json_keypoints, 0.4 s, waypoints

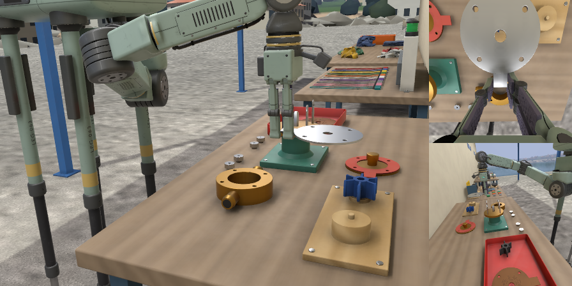R 700 -232 152, 2 -1 -100, -1 -100 1, 25. Base. Camera 900 -967 350, -41 86 -29, 91 42 -5
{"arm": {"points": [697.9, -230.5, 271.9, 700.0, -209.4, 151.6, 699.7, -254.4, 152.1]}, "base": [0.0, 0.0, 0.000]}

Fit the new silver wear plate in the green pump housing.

{"arm": {"points": [625.4, -86.8, 310.8, 629.5, -71.3, 190.8, 629.6, -103.7, 191.0]}, "base": [0.2, 0.0, 0.000]}
